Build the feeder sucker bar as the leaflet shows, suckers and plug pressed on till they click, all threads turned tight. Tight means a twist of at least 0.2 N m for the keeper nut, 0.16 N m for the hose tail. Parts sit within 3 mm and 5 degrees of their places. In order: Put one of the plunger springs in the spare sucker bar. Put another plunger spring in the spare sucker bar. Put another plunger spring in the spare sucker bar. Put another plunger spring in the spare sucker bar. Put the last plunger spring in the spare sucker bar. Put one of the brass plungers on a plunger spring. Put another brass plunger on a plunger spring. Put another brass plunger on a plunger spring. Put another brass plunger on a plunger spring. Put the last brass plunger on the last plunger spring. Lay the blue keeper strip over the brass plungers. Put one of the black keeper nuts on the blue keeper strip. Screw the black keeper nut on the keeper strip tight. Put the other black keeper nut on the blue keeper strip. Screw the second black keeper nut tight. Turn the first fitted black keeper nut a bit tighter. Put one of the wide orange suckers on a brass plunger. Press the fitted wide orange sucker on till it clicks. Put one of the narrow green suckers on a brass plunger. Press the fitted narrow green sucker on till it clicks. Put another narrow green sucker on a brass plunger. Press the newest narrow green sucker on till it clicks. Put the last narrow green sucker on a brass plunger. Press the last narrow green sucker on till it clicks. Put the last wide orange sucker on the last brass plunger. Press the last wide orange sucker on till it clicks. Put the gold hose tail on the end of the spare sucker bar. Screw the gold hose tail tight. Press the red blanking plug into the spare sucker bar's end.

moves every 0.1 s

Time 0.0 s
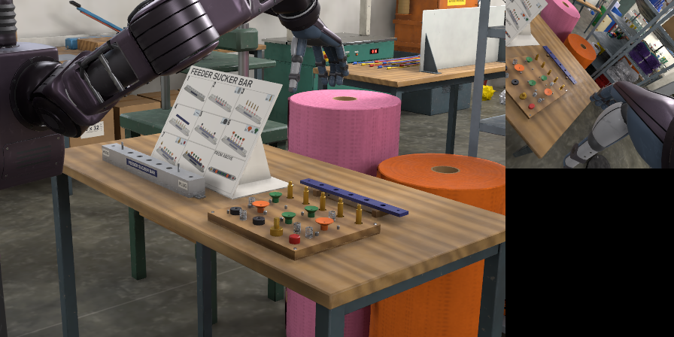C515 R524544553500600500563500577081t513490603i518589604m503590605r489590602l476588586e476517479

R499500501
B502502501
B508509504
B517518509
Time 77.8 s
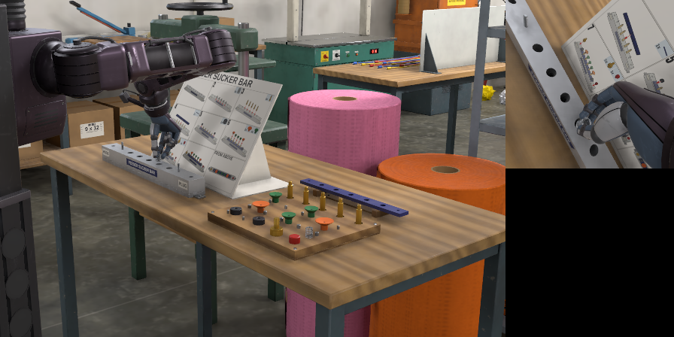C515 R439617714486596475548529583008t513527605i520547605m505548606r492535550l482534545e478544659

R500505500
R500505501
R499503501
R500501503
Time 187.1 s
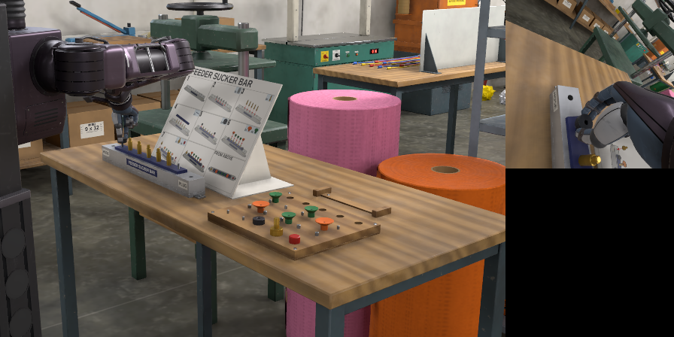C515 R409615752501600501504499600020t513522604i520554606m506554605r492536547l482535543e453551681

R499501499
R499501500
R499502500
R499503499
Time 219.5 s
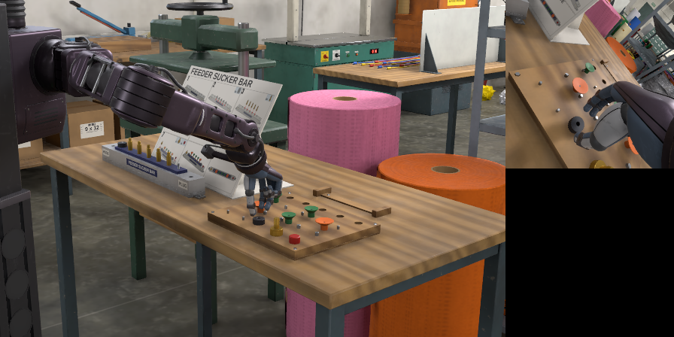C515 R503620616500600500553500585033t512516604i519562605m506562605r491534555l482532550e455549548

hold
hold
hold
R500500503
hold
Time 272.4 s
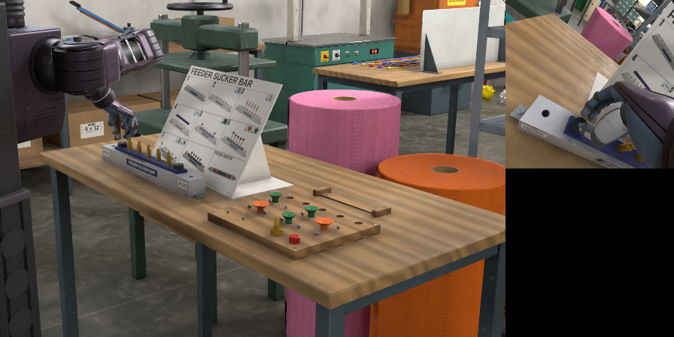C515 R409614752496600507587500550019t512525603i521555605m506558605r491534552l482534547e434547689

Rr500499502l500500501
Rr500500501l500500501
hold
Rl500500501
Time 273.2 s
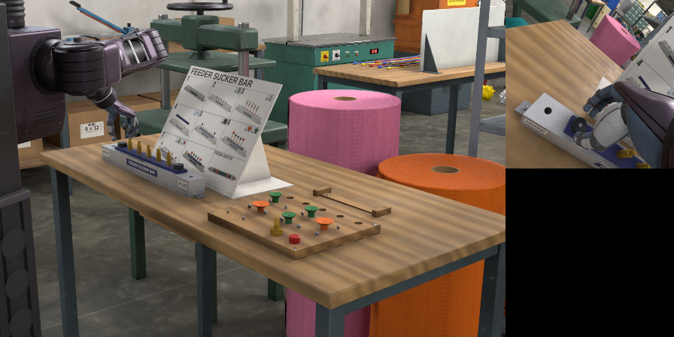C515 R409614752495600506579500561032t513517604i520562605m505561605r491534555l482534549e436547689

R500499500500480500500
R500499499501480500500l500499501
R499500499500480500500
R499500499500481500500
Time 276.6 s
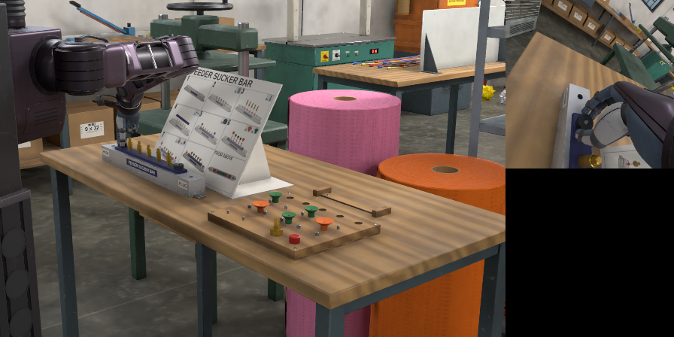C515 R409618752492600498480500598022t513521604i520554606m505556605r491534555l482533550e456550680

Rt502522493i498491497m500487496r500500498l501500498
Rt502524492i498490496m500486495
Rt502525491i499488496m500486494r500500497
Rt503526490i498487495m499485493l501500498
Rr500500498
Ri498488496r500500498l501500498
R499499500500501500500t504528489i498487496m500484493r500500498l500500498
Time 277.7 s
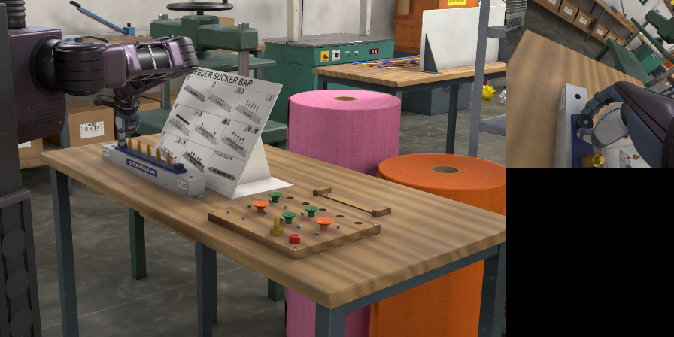C515 R409618752492600499490500600018t511523604i520553605m508555605r492534549l482533544e455550680

R498499499500510500500
R499499499500510500500t506528488i498488495m497483492e496499503
R499499500500510500500t508531486i498486495m497481491r500501499l500501499
R499499500500510500500t510534483i498485494m498479489
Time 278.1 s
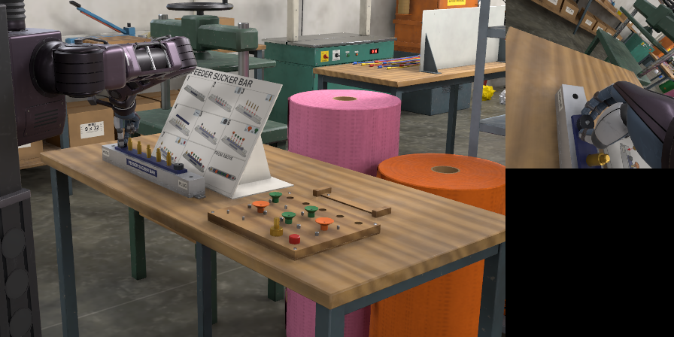C515 R408618751492600500504500600017t509524604i520552604m503555605r492535548l482534543e454550681

R500499500500511500500t511536482i497484494
R500499500500511500500t508535482i497485494r500501499l500501500
R500499500500510499500
R500499500500510499500
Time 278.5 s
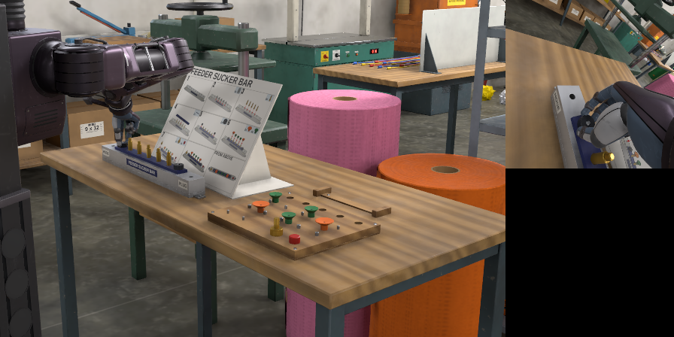C515 R408618752492600501517500598016t512525604i520551604m501554605r492536547l482535543e453551682

R501499500500507500500
hold
hold
R501499500500504500500
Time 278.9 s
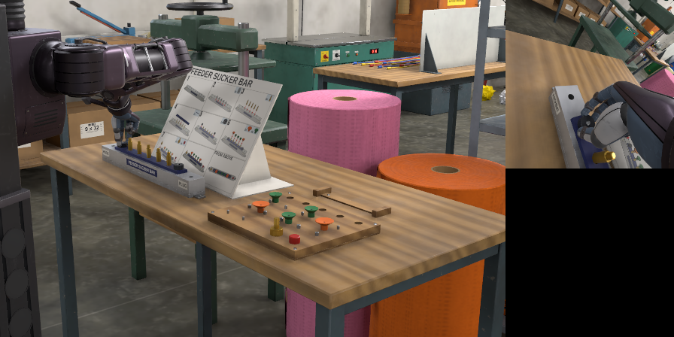C515 R408618752492600502522500598016t511525604i520551604m501554605r492536547l482535543e452551682

R500499500500507500500
hold
Rt508535482m503478489
hold
hold
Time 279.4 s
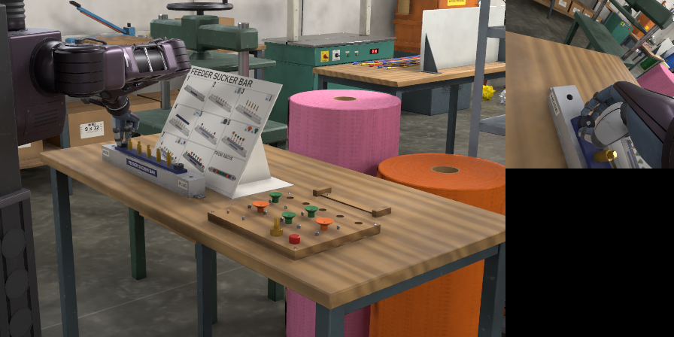C515 R408618752492600502527500596016t510525604i520551604m503555605r492536547l482535543e451552683

R500500500500505500500
R500500500500509500500
R499500500500511499500
R499500500500510499500e493498503
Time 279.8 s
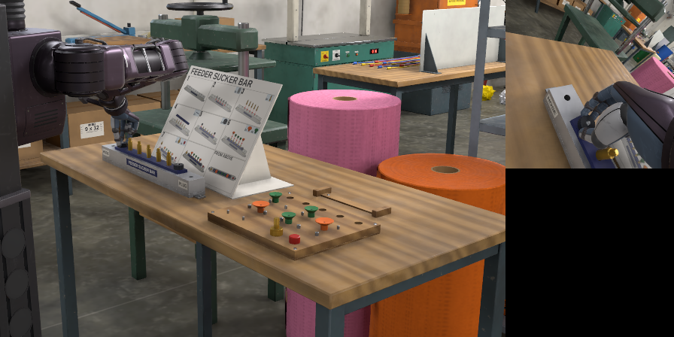C515 R408618752493600503537500593016t508525604i520551604m503555605r492536547l482535543e449552683

R499500500500507500500
Rt512535481m501477487
hold
hold
R499500500500503500500
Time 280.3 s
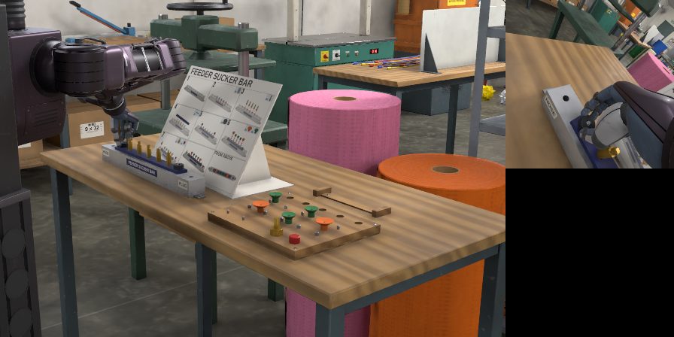C515 R408618752493600503541500591016t508524603i520551604m503555605r492536547l482535543e448552684

R499500500500506500500
R499500500500508500500
R499500500500508500500t514535481
R499500500500506500500
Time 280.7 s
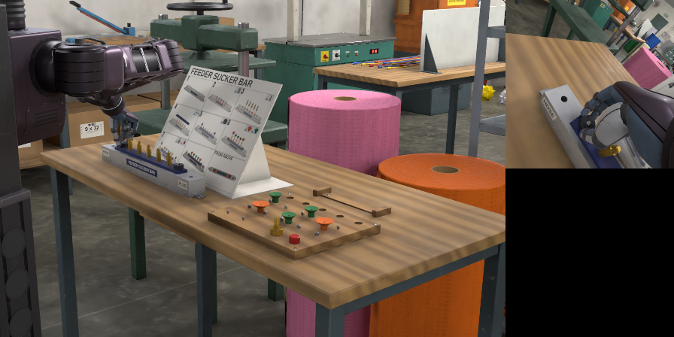C515 R408618752493600504547500588016t507525603i520551604m503555605r492536547l482535543e446552685

hold
Rt498527486m501480491
Rt495515492i498486494m501482492
R497498494
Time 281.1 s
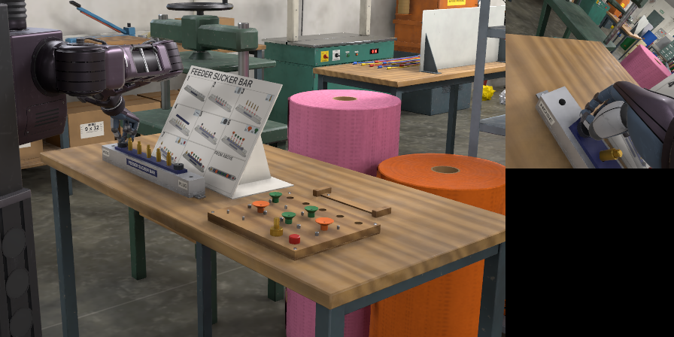C515 R408618753493600505551500586000t523545596i519549603m501550603r492536547l482535543e446552685

R497495494i498484493m503482491
R496488495t497514491i498482493m501481490
R496485496t496511494i498485494m500483491r500500501
R495489496t494496502i498496498m500494496r500499503l501498502
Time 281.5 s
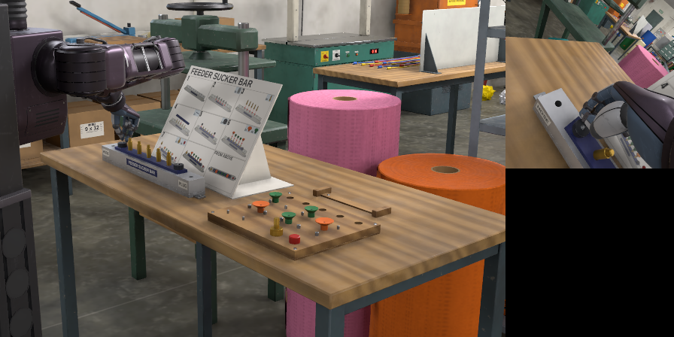C515 R408615752493600504551500586000t520545597i522549605m505540601r492536547l482535543e447550685

Rt493479507i498508501m500516504r500498507l500499504
Rt493472507i500512501m501525507r500499505l500499504
Rl500499503
Rm500509501r500500502l500500502
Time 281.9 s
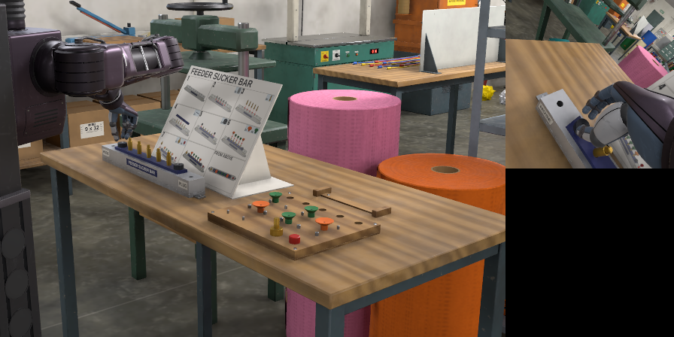C515 R408614752493600504551500586025t513522604i520559606m506559605r492534553l482534547e447550685

hold
Rr500500502l500500501
R499499499r500500502l501499502
hold
R500499499500496500500
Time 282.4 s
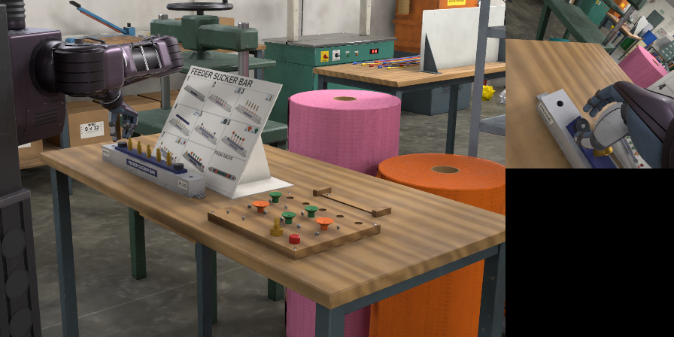C515 R408614752493600504551500586032t512517605i520561606m505562605r492534555l482533549e447550685

R502499499500489500500
R503499498500483500500e513496494
R501499499500480500500
R500499499500480500500
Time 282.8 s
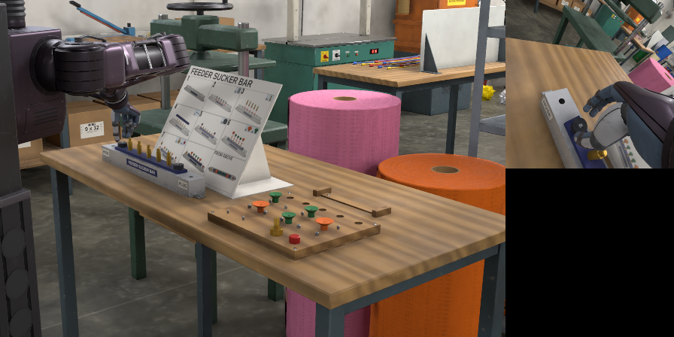C515 R409613752492600503532500595032t512517605i520561606m505562605r492534556l482533550e451549683

R499500499500481500500
R499499500500481500500
R499499500500480500500e508495495
R499504500501480500500
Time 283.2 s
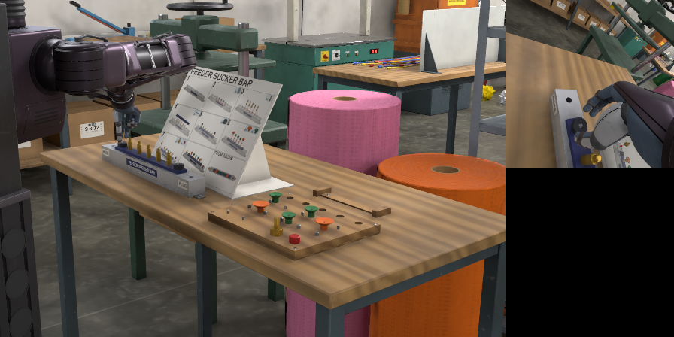C515 R409613752492600500506500600032t512517605i520561606m505562605r492534556l482533550e455548681

R499512499500481500500
R499514499500485500500
R499508500500492500500
hold
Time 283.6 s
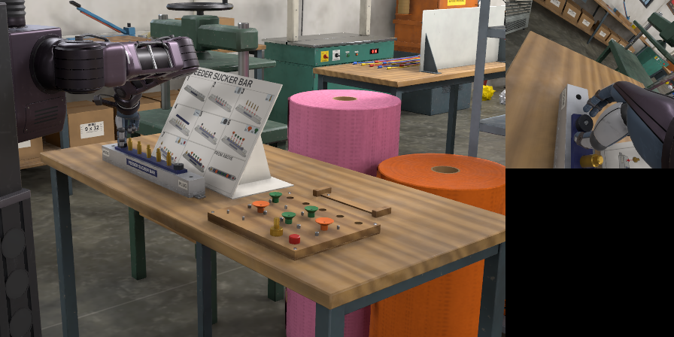C515 R409618752492600499485500599032t512517605i520561606m505562605r492534556l482533550e456550680

hold
R499499499
hold
hold
Rt500506500i500494500m500495500
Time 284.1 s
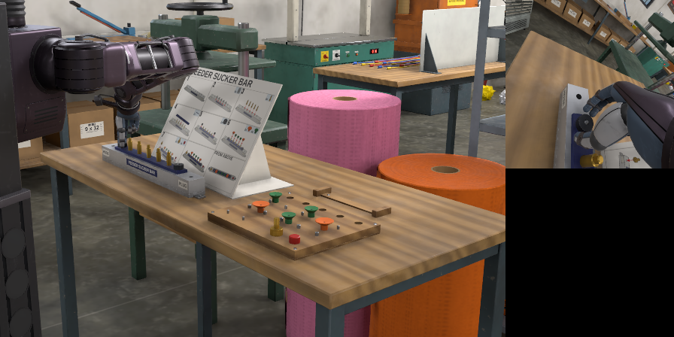C515 R409618752492600499485500599032t512517605i520561606m505562605r492534556l482533550e456550680

hold
Ri500494500m500495500
Rt500505500i500494500m500495500
Rt501500500i500494500m500495500
R499500499t501502499i500498499m500499499
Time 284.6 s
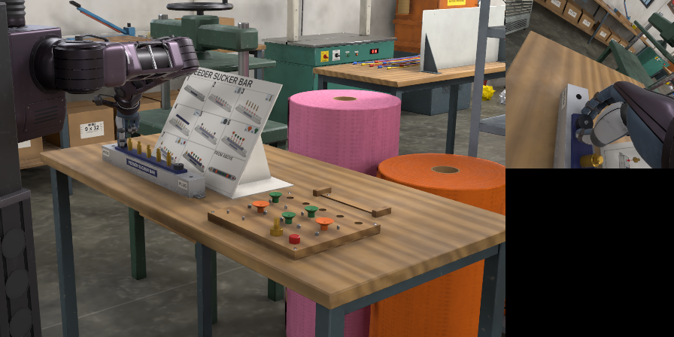C515 R409618752492600499485500599021t512521605i520554606m506555606r492534556l482533550e456550680

Rt502515495i499493497m499494497r500500498l500500499
Rt503528490i498487495m499489495l500500498
Rt504534484i497482493m499484493r500500497
Rt504533485l501500498
Ri497482493m500484493r500500498l501500498
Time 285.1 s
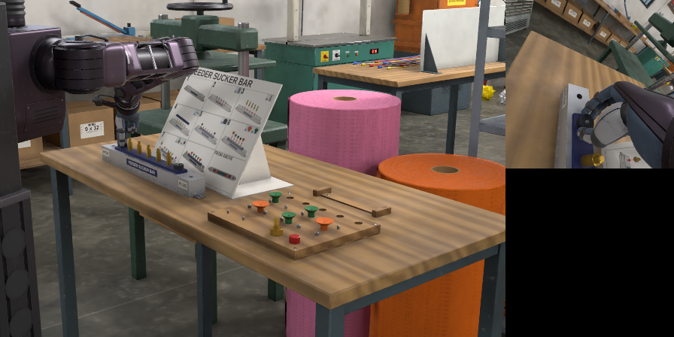C515 R408618751492600499485500599017t511524604i520553605m505555605r492534553l483533547e456550680

Rr500500498
R500499500500501500500r500500498l500500498
R499499500500504500500
R499499500500507500500r500500498l500500498
R499499499500509500500
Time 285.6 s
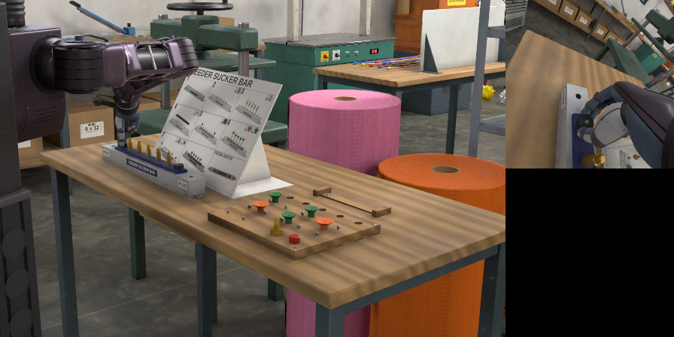C515 R408618751492600499490500599018t511524604i520553605m506555605r492534551l483533545e456551680

R500499499500509500500t506533484r500500498l500501499
R500499500500510500500
R500499500500510500500
R500499500500510500500t509533484m498483492r499501499l500501499
